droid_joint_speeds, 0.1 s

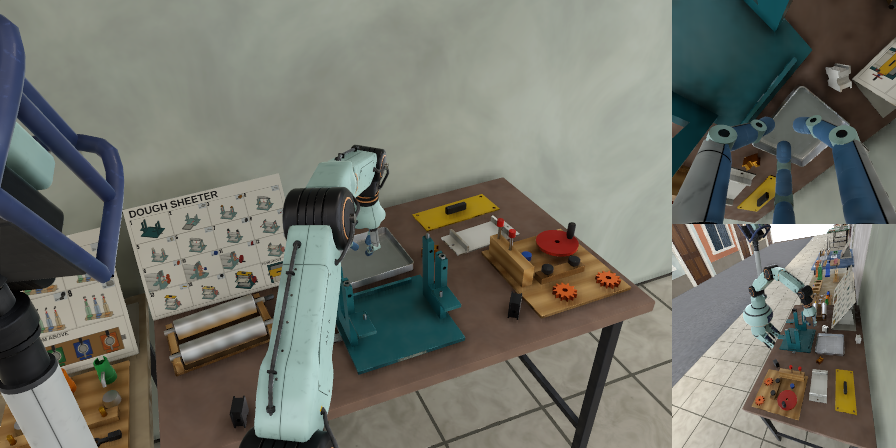R joints 31 44 58 12 65 -46, 573 -317 162, 14 4 -99, 97 19 14, 25, tips 0 -21 147, 18 10 147, -18 10 146. Torso joints 251. Base. Camera -455 -5 978, 80 -19 -57, -30 -95 -10

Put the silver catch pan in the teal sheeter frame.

[0.08, 0.54, -0.62, 0.02, 0.06, 0.22, 0.82, 0.000, 0.000, 0.000, 0.000, 0.000, 0.000, 0.000, 0.000, 0.000, 0.000, 0.000, 0.000, 0.00]
